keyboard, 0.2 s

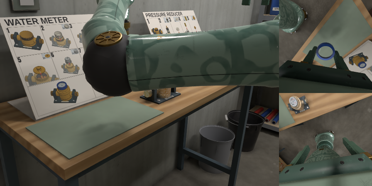R 338 1 788, 0 100 0, 75 0 67, 110. L -56 206 641, 0 100 0, -97 0 24, 56. Base. Camera 319, 1 35 94, 100 -2 0

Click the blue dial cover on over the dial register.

L> d26 w38 x9
